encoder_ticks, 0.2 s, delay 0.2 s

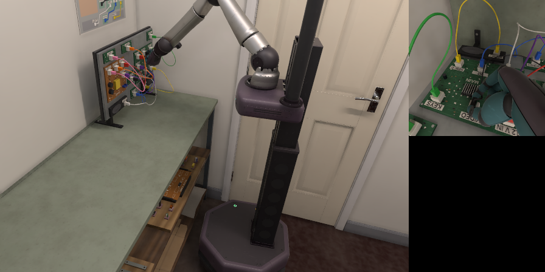R joints 30 52 14 86 62 -26 124, 680 -336 1135, 73 -68 2, 2 -1 -100, 4, tips 15 33 125, 16 60 125, 7 44 68, -9 40 60, -21 40 54. Torso joints 865. Base. Camera 120 1258 1667, 11 -84 -53, -98 -17 7
2395,2635,2204,3032,2759,1750,3456,4,15,33,125,16,60,125,7,44,68,-9,40,60,-21,40,54,865,0,0,2048

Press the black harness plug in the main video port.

2394,2623,2182,3026,2811,1816,3363,0,18,61,113,21,34,114,7,44,63,-10,41,56,-21,41,52,865,0,0,2048
